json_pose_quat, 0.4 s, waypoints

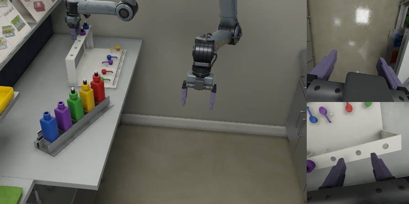R 91 -596 262, 1 0 -100, 88 48 1, 58. L 343 352 359, 16 7 -99, 42 -91 0, 94. Base. Camera 1325 870 1183, -64 -48 -60, -60 80 1
{"right": {"position": [0.091, -0.596, 0.262], "rotation": [0.001, 0.511, 0.859, 0.003], "gripper": 0.058}, "left": {"position": [0.343, 0.352, 0.359], "rotation": [0.018, -0.973, -0.215, -0.084], "gripper": 0.094}, "base": [0.000, 0.000, 0.000]}

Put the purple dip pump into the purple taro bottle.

{"right": {"position": [-0.041, -0.693, 0.254], "rotation": [0.001, 0.487, 0.873, 0.000]}}
